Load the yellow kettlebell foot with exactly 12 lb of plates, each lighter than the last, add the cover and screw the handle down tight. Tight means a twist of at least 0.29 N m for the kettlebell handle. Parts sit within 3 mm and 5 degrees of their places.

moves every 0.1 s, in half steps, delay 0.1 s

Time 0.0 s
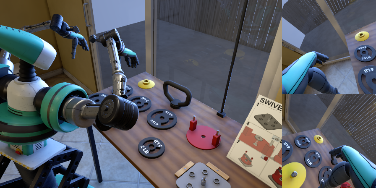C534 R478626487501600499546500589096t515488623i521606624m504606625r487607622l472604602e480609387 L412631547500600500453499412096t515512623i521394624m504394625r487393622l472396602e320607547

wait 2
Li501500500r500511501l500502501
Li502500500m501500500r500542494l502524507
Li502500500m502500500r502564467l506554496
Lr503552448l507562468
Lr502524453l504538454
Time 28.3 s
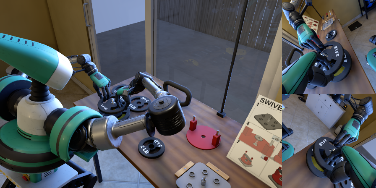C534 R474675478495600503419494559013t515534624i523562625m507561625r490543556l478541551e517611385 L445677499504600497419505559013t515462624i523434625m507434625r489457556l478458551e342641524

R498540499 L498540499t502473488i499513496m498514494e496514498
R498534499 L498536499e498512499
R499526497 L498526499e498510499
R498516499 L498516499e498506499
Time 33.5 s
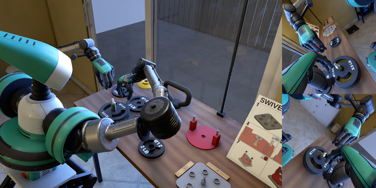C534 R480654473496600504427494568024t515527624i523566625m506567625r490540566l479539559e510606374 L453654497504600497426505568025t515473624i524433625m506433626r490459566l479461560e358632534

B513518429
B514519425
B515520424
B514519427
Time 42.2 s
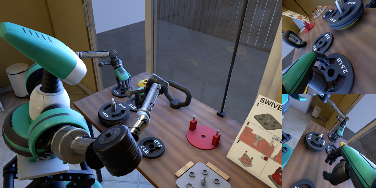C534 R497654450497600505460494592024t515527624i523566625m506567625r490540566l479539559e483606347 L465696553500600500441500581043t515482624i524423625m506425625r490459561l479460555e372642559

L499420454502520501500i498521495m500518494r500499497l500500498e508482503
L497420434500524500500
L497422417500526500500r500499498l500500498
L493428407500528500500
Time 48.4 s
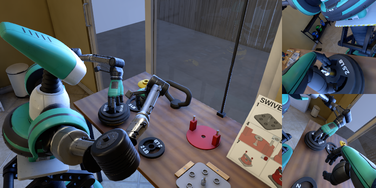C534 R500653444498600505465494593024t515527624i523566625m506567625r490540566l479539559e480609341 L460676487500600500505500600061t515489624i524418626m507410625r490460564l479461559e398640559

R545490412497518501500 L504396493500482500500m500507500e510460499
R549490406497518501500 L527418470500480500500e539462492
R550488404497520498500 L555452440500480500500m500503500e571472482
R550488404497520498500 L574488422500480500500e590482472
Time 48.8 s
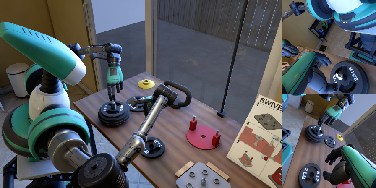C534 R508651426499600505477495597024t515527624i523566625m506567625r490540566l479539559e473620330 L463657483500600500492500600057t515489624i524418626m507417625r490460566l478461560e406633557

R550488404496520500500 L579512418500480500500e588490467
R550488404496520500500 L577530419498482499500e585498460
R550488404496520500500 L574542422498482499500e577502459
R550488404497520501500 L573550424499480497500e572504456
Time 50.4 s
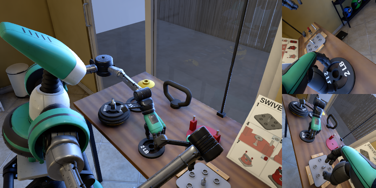C534 R535645369500600501517499598024t515527624i523566625m506567625r490540566l479539559e465637322 L508691434500600500449500586057t515489624i523418626m506417625r490460566l478461560e447639524

hold
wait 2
R499498502 L499500502
L501502503
hold
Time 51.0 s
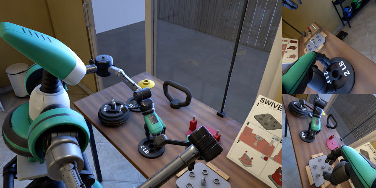C534 R535645369500600500517500598024t515527624i523566625m506567625r490540566l479539559e465637322 L508691434500600500450500586057t515489624i523418626m506417625r490460566l478461560e447639524

hold
hold
Lt500496500i500504500m500505500
L497500498i500505500
L497502498t500496500i500505500m500505500
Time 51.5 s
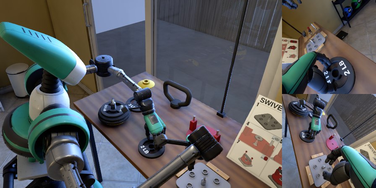C534 R535645369500600500517500598024t515527624i523566625m506567625r490540566l479539559e465637322 L507692434500600500449500586051t515487625i523421626m506421625r490460566l478461560e447639524

L496504500t500496500i500504500m500504500
L496504500t500499500i500501500m500501500
L497504498t500488499i500506499m500506499r500500499l500500499
L497506498t500498500i500501500m500501500r500500501l501500500
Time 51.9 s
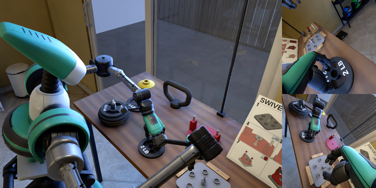C534 R535645369500600500517500598024t515527624i523566625m506567625r490540566l479539559e465637322 L507693434500600500449500586043t515482624i523425625m506425625r490460566l478461560e447639524

L497508498t500491499i500505499m500505499r500500499l501500499
L497508501t500503500i500498500m500498500r500500501l501500500
L500510500t500503500
L500510500
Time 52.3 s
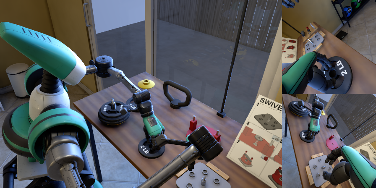C534 R535645369500600500517500598024t515527624i523566625m506567625r490540566l479539559e465637322 L506695434500600500449500586038t515479624i523426625m506426625r490460566l479461559e447640524

L500510500
L500510500
L500508500
L498506499
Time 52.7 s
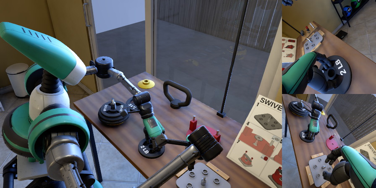C534 R535645369500600500517500598024t515527624i523566625m506567625r490540566l479539559e465637322 L507696433500600500450500586041t515481624i523425625m506426625r490460566l479461559e447641524

Lm500499501
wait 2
Lt500495500i500504500m500503500
Lm500504500
Li500504500m500504500
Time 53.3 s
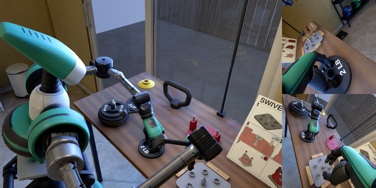C534 R535645369500600500517500598024t515527624i523566625m506567625r490540566l479539559e465637322 L506697433501600499449501586037t515479624i523427625m506427625r490460566l479461559e447642524

L499504502t500501500i500504500m500504500
Lt499500500i500499500m500499500
Lt501488498i499505499m500504499r500500499l500500499
Lt502473492i499512497m499511496r500500497l500500498
Lt504461485i498519495m499518493l500500497
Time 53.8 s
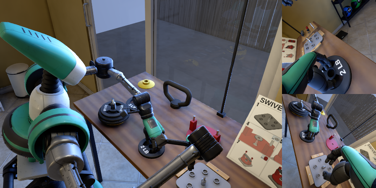C534 R535645369500600500517500598024t515527624i523566625m506567625r490540566l479539559e465637322 L506697433501600500450501586033t515477624i523429625m507430625r490460566l479461559e447642524

L500500500t504464486r500500497
L500494500502502501500t505464486i498520494m499519493r500500497l501499497
L499482502502504501500r500500497
L495464504500506500500t504467488i498519495m500517494r500500497l501499498
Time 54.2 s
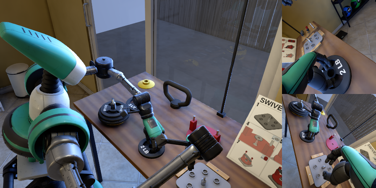C534 R535645369500600500517500598024t515527624i523566625m506567625r490540566l479539559e465637322 L506697434500600500450500587030t515475624i524429625m505431625r490460562l479460555e447642524

L489446510500510500500t504463485i497520494m501517493r500500497l500500498e493474510
L476430523500514500500l500500498
L463428538500516500500r500499497l500500498
L449434553500518500500l500499498
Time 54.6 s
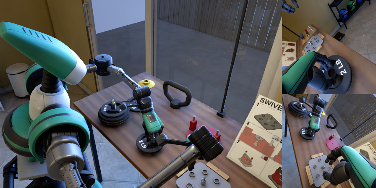C534 R535645369500600501517499598024t515527624i523566625m506567625r490540566l479539559e465636322 L503686437500600500458500591029t515475624i525429625m506432625r490460559l479460553e444637529

L443438563500520500500
L438438567499522502500e451486554
L436438566501522503500r499499499l500499499e447486552
L435438567501522503500e446490546
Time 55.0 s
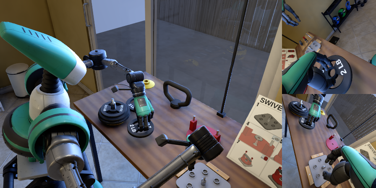C534 R535645370500600500517500598024t515527624i523566625m506567625r490540566l479539559e465637322 L492675451500600500471500596029t515475624i525430625m506432625r490459557l479459551e433635541

L437438569502522501500e440486545
L435442567501522503500i496521494r500498499e441488540
L434448569501522503500e440496537
L432458572501522503500e437502535
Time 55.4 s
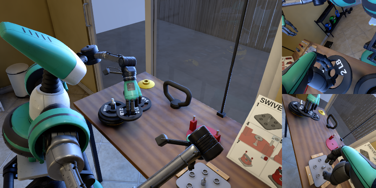C534 R535645369500600501517499598024t515527624i523566625m506567625r490540566l479539559e465637322 L479663465500600500486500599029t515475624i525430625m507432625r490458556l478458551e421633550

L433472574499522502500e431504534
L438486567501520503500e434506529
L446494558501518503500e440506523
L456498546501514503500
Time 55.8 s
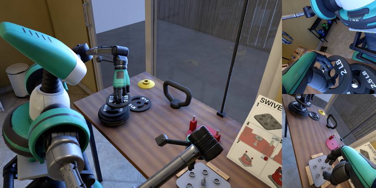C534 R535645370500600500517500598024t515527624i523566625m506567625r490540566l479539559e465637322 L466660480500600500501500600029t515475624i525430626m507432625r490457555l478458550e407635556

L467498536501510503500
L478500524502508501500
L487498513
hold
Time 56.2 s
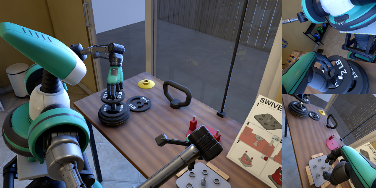C534 R535645370500600500517500598024t515527624i523566625m506567625r490540566l479539559e465637322 L461660487500600501508499600029t515475624i525430626m506432625r490457555l478458550e402636558

hold
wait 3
L498492499
hold
hold
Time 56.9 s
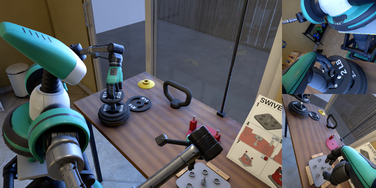C534 R535645370500600500517500598024t515527624i523566625m506567625r490540566l479539559e465637322 L460660487500600501508499600029t515475624i525430626m506432625r490457555l478458550e402636558

L498494499
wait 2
L498498499498500503500
L498502499497500505500
L498512499497500505500
L500520500
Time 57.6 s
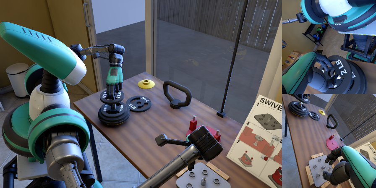C534 R535645370500600500517500598024t515527624i523566625m506567625r490540566l479539559e465637322 L460662487498600499508501600029t515475624i525430626m506432625r490457555l478458550e402637558

L499528502
L497530501
L498534499t505463484i496521492m499516493
L498536499
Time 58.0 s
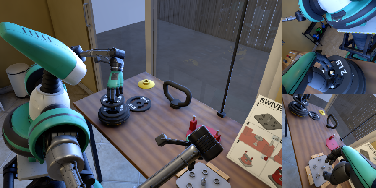C534 R535645370500600500517500598024t515527624i523566625m506567625r490540566l479539559e465637322 L460669487497600499508501600029t515475624i525430626m506432625r490457555l478458550e400640558

L498536499e496508500
L498530499e494504501
L498520499e497504501
L498512499e501504498
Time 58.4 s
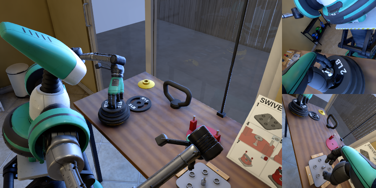C534 R535645370500600500517500598024t515527624i523566625m506567625r490540566l479539559e465637322 L460677487497600499508501600029t516475624i524429625m505432625r490457555l478458550e399642559

Le501502498
hold
hold
hold
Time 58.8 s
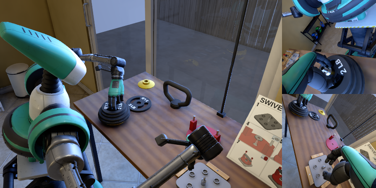C534 R535645370500600500517500598024t515527624i523566625m506567625r490540566l479539559e465637322 L460678487497600499508501600029t516475624i523429625m505432625r490457555l478458550e399642558

L500502500t502477493i498514497m501510497
L500502500500502500500t500496499i500502499m500502499
Lt500501500i500499500m500499500
Lt500501500i500499500m500498500
L499500502t500501500i500498500m500498500
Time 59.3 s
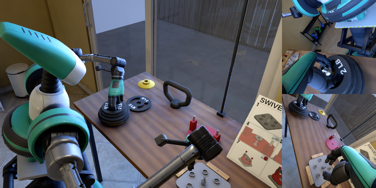C534 R535645369500600500517500598024t515527624i523566625m506567625r490540566l479539559e465637322 L460679487497600499509501600033t516477624i524428625m505431625r490457555l478458550e399642558

Lt500502500i500498500m500497500
Lt500507500i500494500m500493501r500502502l500501502
L498500499t499506500m501492501r500501503l500501503
L498498499500498500500t499503500i500497500m501491501r500502507l501502506
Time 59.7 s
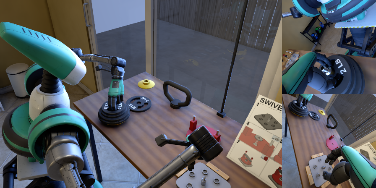C534 R535645369500600500517500598024t515527624i523566625m506567625r490540566l479539559e465637322 L460678487497600499509502600041t516481624i524423625m505428625r490458557l478459551e399642558

L499490497500496500500i500501500m501492501r500500505l500501503
L499476497501492498500i500503500m501493501r500501503
L498452499501486498500r500500502l500500502
L499430502502480497500m500503500r500500502
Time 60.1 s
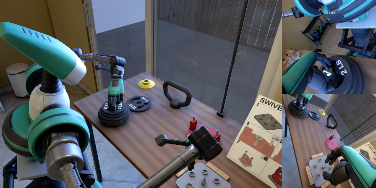C534 R535645369500600500517500598024t515527624i523566625m506567625r490540566l479539559e465637322 L460675487498600499505501600047t515483624i524423625m506419626r490459562l478460555e398641559

L501412506502474497500m500505500r500500502e486462503
L508410517502468497500r500500502l500500502e484460502
L521436549501466498500
L536472581500466500500r500500502
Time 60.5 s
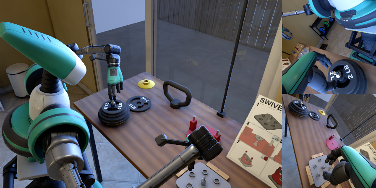C534 R535645369500600500517499598024t515527624i523566625m506567625r490540566l479539559e465637322 L461658490500600500485500599044t515483624i524424625m507423626r490459565l478460558e394634559

L544498598500468500500r500501501l501500501
L546510601500468500500
L545520600500468500500l501501501
L544526598501468498500
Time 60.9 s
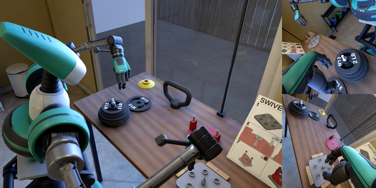C534 R535645370500600500517500598024t515527624i523566625m506567625r490540566l479539559e465637322 L471658510500600500462500592044t515483624i524424625m507424626r490460566l479460559e390635560

L544530598503468499500e490502501
L544530598503468499500
L545530596501468498500
L545532596501468498500
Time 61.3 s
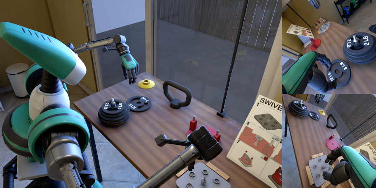C534 R535645369500600500517500598024t515527624i523566625m506567625r490540566l479539559e465637322 L481664530500600500441500581044t515483624i524424625m507424626r490460566l479461560e390636560

L546532599501468498500
L544532598500468500500
L545530596501468498500
L545530596503468499500e534500496
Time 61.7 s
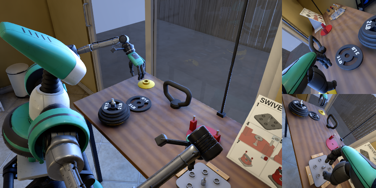C534 R535645369500600500517500598024t515527624i523566625m506567625r490540566l479539559e465637322 L491671550499600499424500565044t515483624i524424625m507424626r490460566l479461560e394638559

L546534594503468499500e538500493
L542538589503466499500e540504493
L533552567501468498500e525512495
L521560542501472498500
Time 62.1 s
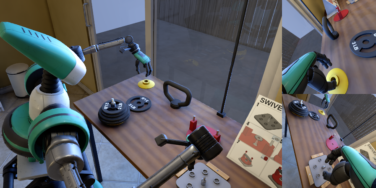C534 R535645369500600500517500598024t515527624i523566625m506567625r490540566l479539559e465637322 L501678569499600500411500545044t515483624i524424625m507424626r490460566l479461560e402639558

L510552518503480499500
L506532506503488499500
L503516499
hold
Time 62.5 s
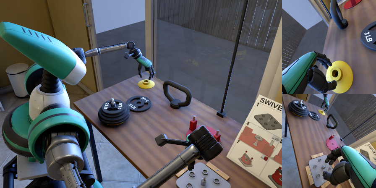C534 R535645369500600500517500598024t515527624i523566625m506567625r490540566l479539559e465637322 L503688573499600500406499533044t515483624i524424625m507424626r490460566l479461560e402642558

hold
hold
Lt500505500i500494500m500495500
L500502500t500506500m500494500
L500504500
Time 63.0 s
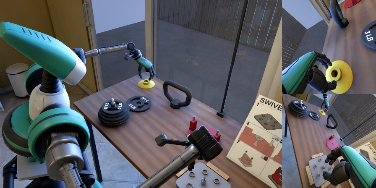C534 R535645369500600500517500598024t515527624i523566625m506567625r490540566l479539559e465637322 L503688573500600500406500534048t515485624i524421625m507421626r490460566l479461560e402642558

L503506499499500497500
L503506499i500499500
L501506498
L501506498
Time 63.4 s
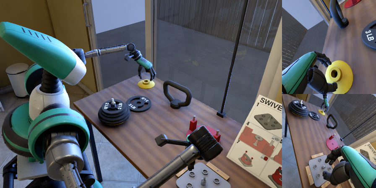C534 R535645369500600500517500598024t515527624i523566625m506567625r490540566l479539559e465637322 L503689573501600500406501534055t515488624i524418625m507418626r490460566l479461560e402643558

L500508500
L500510500
L500510500
L500510500
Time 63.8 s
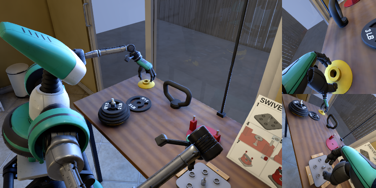C534 R535645369500600500517500598024t515527624i523566625m506567625r490540566l479539559e465637322 L503691573501600500406501534056t515489624i524418625m507418626r490460566l479461560e402643558

L500510500
L500510500
L500510500
L498510499
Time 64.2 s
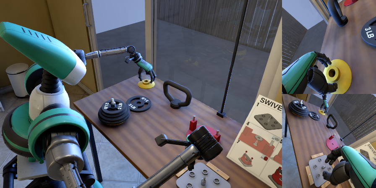C534 R535645369500600500517500598024t515527624i523566625m506567625r490540566l479539559e465637322 L504693573501600500406501533056t515489624i524418625m507418626r490460566l479461560e402644558

L498510499
L500508500
L500506500
L500504500
